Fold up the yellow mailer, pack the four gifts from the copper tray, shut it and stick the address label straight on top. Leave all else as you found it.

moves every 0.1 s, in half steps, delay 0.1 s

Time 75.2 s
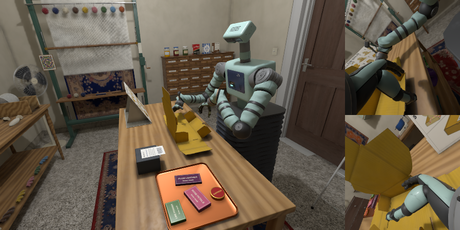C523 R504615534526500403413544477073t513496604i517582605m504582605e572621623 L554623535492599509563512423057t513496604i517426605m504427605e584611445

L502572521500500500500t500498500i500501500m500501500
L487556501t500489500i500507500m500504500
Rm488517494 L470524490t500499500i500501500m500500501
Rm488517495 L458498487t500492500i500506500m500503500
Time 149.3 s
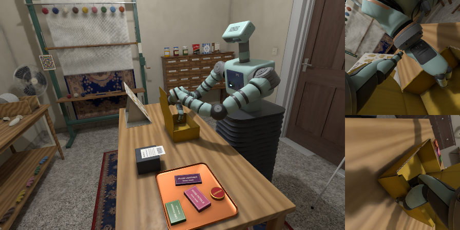C523 R505633542468593520517526405006t512532602i518550604m503551604e550612611 L491614534485598510534514407024t552416563i522383586m504375589e560592464

Lt496515515i496573497m500570511
Lt488523519i496571466m501589478
Lt481523515i498541454m501566453
Lt483515508m501527457
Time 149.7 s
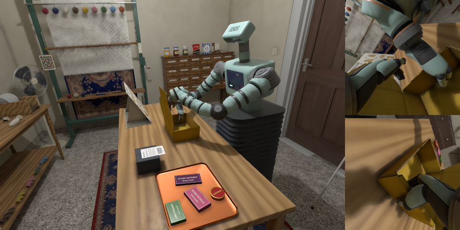C523 R505633542468593520517526405006t512532602i518550604m503551604e550612611 L491614534485598510534514407000t543431580i518462576m504456589e560592464

Lt489509503
Lt495504502i500500495m500500494
Lt499504502i500499497m500499495
Rt504517493i500497499m500500501 L502514499
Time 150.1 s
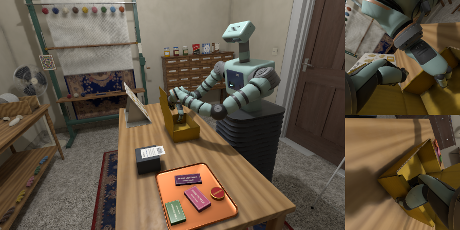C523 R505633542468593520517526405006t512532602i518550604m503551604e550612611 L491614534485598510534514407000t529443585i517465555m505467557e560592464

Rt504514495i500498500m500501501 L501530497i500500499
Rt503512496i500499500 L501538497t500501499
Rt503510496i500499500 L502538499503500501500t499500499
Rt503509497i500499500 L502530499
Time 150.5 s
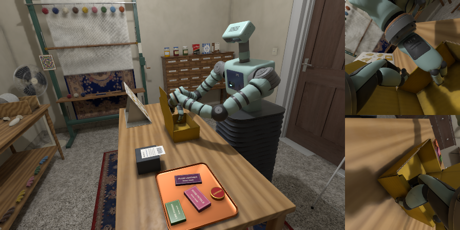C523 R505634542468593520517526405007t512532603i518551605m503553605e550612611 L491620534485598510534514407000t530446586i517465554m505466554e561594465

Rt503508497 L501522497
L501520497
L502522499
Rt502507498 L502524499
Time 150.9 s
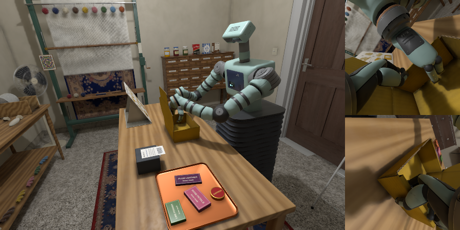C523 R505634541468593520517527405008t512531603i518552605m503553605e550612611 L491624534485598511534516407000t529443582i517465554m505466554e562596465

Ri500499500 L502526499t500502504
Rm500498499 L502528499
L502530499t500504506
Rm500499499 L502530499t500505507
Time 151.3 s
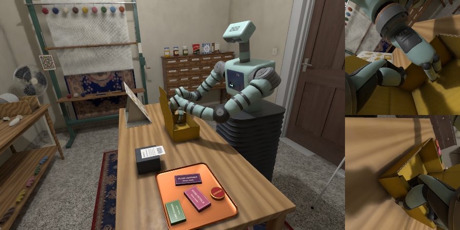C523 R505634542468593520517527405008t512531603i518552605m503552605e550612611 L492625534485598513534517408000t528441579i518464554m505466554e563597465

Lt500505508
Lt500507510i500500499
Lt500507511
Rt502507498 Lt500508512
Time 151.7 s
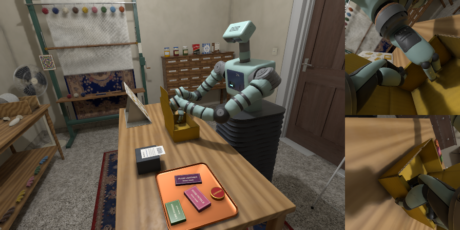C523 R506634542469593520517527405008t512531603i518552605m503552605e550612611 L492625533485598513534518408000t528441579i518464553m505466554e563597465

Lt500509513i499500499
Lt500510514
Lt500512515
L500528500
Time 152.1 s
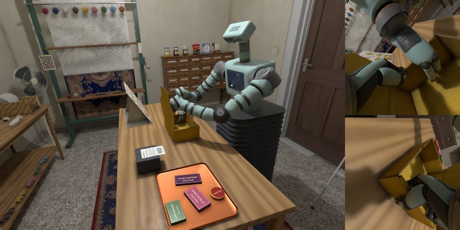C523 R506634542469593520517527405008t512531603i518552605m503552605e550612611 L492625533485598513534518408000t528441581i517463553m505466554e563597465

Lt501513515
Lt501514515
Lt501514515
Lt500515515
Rt503514495i499496499m500498499 L501522502t500515516
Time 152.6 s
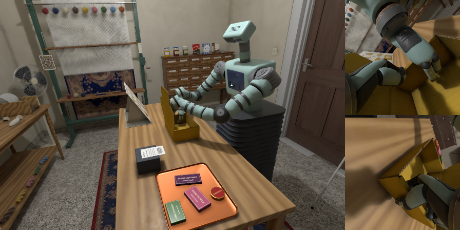C523 R506634542469593520517527405008t512531603i518552605m503552605e550612611 L492625533485598514534518408000t529441582i517463553m505466554e563597465

Rt504518492i499493497m500496498 L500512504t500516516
L500502504t501516515
Rt504519492i500493497m500495498 L499494503t501518514
Ri500493498 L500476500
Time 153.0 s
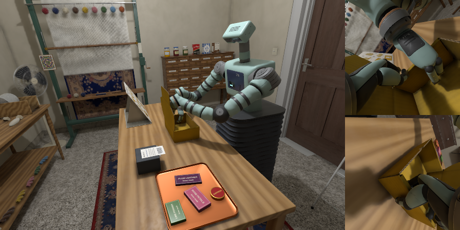C523 R505634542469593520517526405006t513533602i517551604m503551604e550612611 L492623534485598512534517408000t529446590i517463553m505466554e562596465

Rt503517493 L501454497e481466486
L515440490501490502500t500505501i500501500e489470468
L534438478507478501500t500492493
L546446470511470500500t500488490
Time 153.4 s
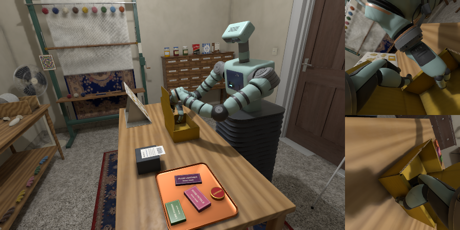C523 R505634542469593520518526405005t513533603i518551605m503552604e550612611 L493612533484598511539517410000t529459598i517464552m505466554e561592461

L552460468513466501500t500489491
L552468468513466501500t500494494i501500501
L551474466513466501500t500496495
L549476467512464504500
